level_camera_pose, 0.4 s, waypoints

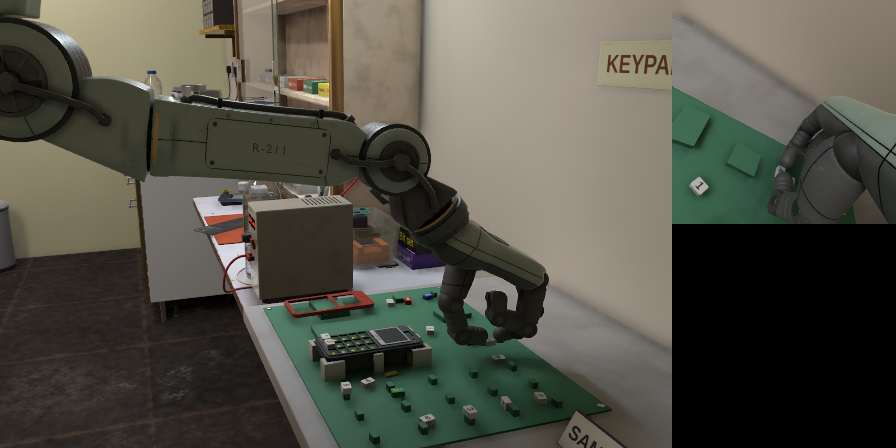R 179 329 684, 3 100 1, 99 -3 14, 0, tips 22 41 129, 25 68 130, 8 53 78, -13 50 70. Base. Camera 342, 0 26 97, 100 1 0
R545582421503600501599497514000t500500500i500500500m500500500r500500500 B500500500

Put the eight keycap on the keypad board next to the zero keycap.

R544580421503600501598497517000t501503498i500497498r500500499
